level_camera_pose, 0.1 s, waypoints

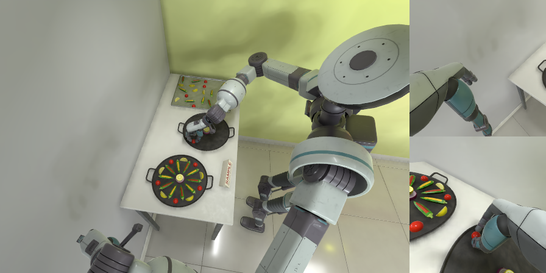R -39 1028 683, -4 99 -12, -98 -2 17, 7, tips 21 38 153, 24 77 155, 9 55 84. L -302 775 70, 0 100 0, 93 0 -37, 119, tips 21 13 152, 30 -130 154, 6 -130 154. Base. Camera 1925, 3 82 57, 100 -3 0
R490757421496599488402498517007t500500500i500500500m500500500 L425694268500600500593500463119t500500500i500500500m500500500 B500500500

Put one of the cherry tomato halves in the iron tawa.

R490760421496599487402499518000t500505498i501497499
